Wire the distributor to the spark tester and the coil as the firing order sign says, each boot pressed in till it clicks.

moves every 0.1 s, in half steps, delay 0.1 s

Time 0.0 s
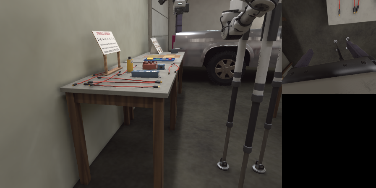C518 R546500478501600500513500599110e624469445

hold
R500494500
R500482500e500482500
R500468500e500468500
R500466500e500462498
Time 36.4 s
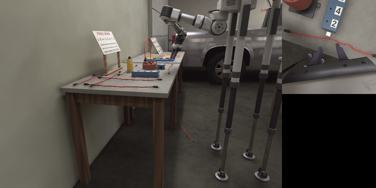C518 R571554665463592490474500596043e547466598

B480454500
B480453500
B480452500
B480452500
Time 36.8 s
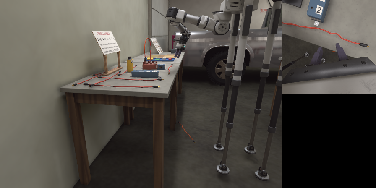C518 R583554681463592490474500597043e559466614

B480452501
B481453500
B481454500
B481456500
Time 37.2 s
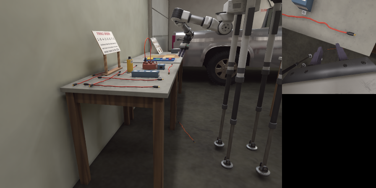C518 R596554697463592490474500596043e572466630

B482458501
B483460500
B485463500
B486465500
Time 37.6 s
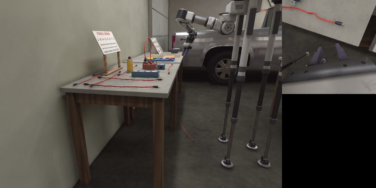C518 R607554712463592490474500596043e584466645

B487468500
B488471500
B489475500
B491479500
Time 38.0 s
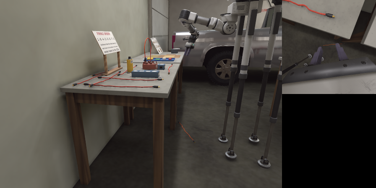C518 R615554723463592490474500596043e592466656

B493484500
B495488500
B496492500
B498495500
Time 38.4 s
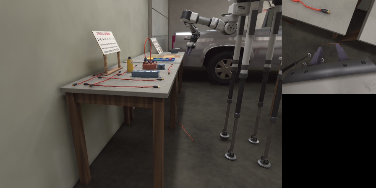C518 R619554728463592490474500596043e597466663

hold
hold
hold
hold
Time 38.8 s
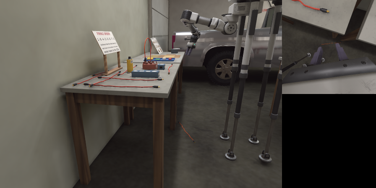C518 R620555729463592490474500596043e598466664

hold
R500506496500502498500
R501514492500506496500
R503532482503512492500
R508548471503520488500
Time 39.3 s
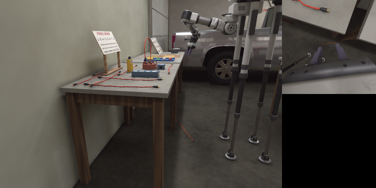C518 R620556728464593490475500597043e597466662

R509570457503530482500e485536441
R510588447502538476500e484544425
R513602439500544470500e486554417
R515608433499546468500e491562415
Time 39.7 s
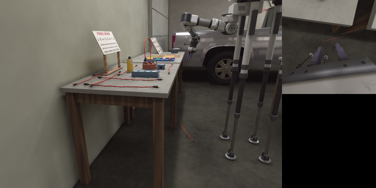C518 R622569720474597498494500600043e594473651

R515610431495548467500e495558429
R513612433493550467500e498550446
R513612433489552467500
R513610433487552467500
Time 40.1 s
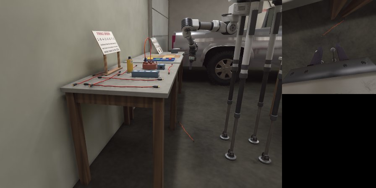C518 R625591707497600500527500596043e593485637

R513610433482552469500
R511610433480552470500e503580508
R511610433476554472500e512612499
R513610431474554474500e523630494
